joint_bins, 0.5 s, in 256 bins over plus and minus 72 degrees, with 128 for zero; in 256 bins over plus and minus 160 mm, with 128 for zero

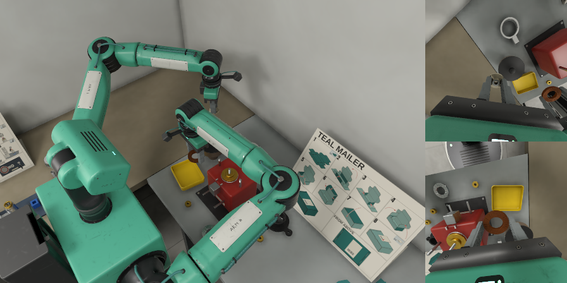R joints 98 -2 -86 96 -81 93 -82, 434 152 169, -1 0 -100, 0 100 0, 57. L joints 120 45 -112 98 110 -87 4, 598 260 220, 1 0 -100, -70 -71 -1, 22. Torso joints 590. Base. Camera 62 -536 1142, 36 55 -76, 80 -59 -5

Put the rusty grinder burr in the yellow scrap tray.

117 117 115 122 116 117 132 109 128 128 128 128 128 128 128 40 128 128 128 128
